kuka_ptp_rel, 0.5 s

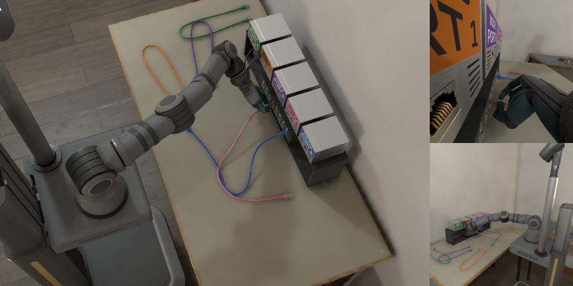R joints -12 83 51 45 74 -99 -7, 623 132 864, 61 -26 -75, -28 -95 10, 0, tips 13 32 89, 15 52 95, 6 37 52. Torso joints 549. Base. Camera 133 -627 2351, 17 42 -89, 94 -35 2

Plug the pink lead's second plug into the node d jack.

PTP_REL {A1 6.94, A2 -11.56, A3 3.11, A4 19.95, A5 4.95, A6 -5.69, A7 6.63}
GRIP(6.6)
SET_thumb({thumb_x 1.7, thumb_y -3.9, thumb_z 1.6})
SET_index({index_x -1.0, index_y 0.9, index_z -2.0})
SET_middle({middle_x 0.0, middle_y -1.0, middle_z 9.7})
SET_torso({t1 -1.3})
